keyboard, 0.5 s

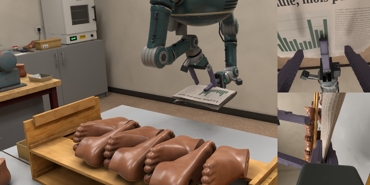R 276 440 1530, -66 17 -73, 11 98 13, 5. L 270 400 1522, 34 87 36, -74 1 67, 80. Camera 585, -2 27 96, 100 7 0

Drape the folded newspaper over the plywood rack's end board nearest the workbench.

R> r2 x5 L> r2
